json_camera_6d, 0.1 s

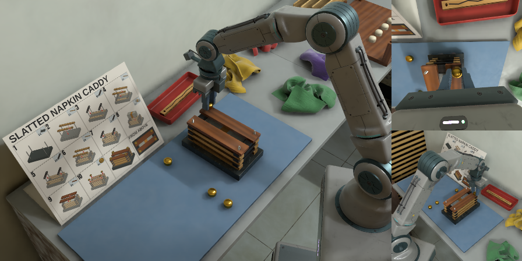R 42 -87 1380, -1 68 74, 60 -58 55, 24. Base. Camera 1091, 0 -68 -73
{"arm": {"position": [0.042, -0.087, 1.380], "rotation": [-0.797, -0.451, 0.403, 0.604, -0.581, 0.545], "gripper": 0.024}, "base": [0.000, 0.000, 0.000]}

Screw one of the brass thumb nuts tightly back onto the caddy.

{"arm": {"position": [0.042, -0.085, 1.380], "rotation": [-0.419, -0.664, 0.619, 0.908, -0.298, 0.294], "gripper": 0.000}, "base": [0.000, 0.000, 0.000]}
